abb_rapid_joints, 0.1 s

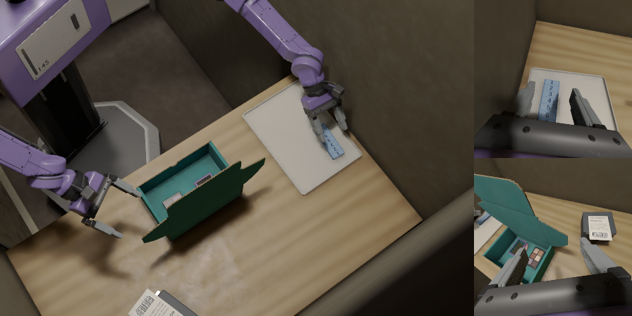R joints 162 16 3 137 -20 26 160, 513 -198 239, 75 25 -61, 31 -95 0, 94. L joints 56 44 122 56 73 39 -32, 746 357 77, 72 -26 -64, -34 -94 0, 63. Torso joints 832. Base. Camera 889 -327 1527, -19 29 -94, 78 63 4
T_ROB_R: MoveAbsJ [162.5,16.3,3.2,136.8,-19.8,26.2,160.2], vmax, fine, tool0;
T_ROB_R: g_MoveTo 94.0;
T_ROB_L: MoveAbsJ [55.5,43.6,121.5,56.5,73.2,39.0,-31.8], vmax, fine, tool0;
T_ROB_L: g_MoveTo 63.3;
Set_torso [831.7];
Set_base [0.0,0.0,0.0];

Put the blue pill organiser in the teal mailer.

T_ROB_R: MoveAbsJ [162.3,16.4,3.1,136.6,-19.9,26.1,160.2], vmax, fine, tool0;
T_ROB_L: MoveAbsJ [56.7,35.9,122.7,44.2,77.5,37.8,-40.8], vmax, fine, tool0;
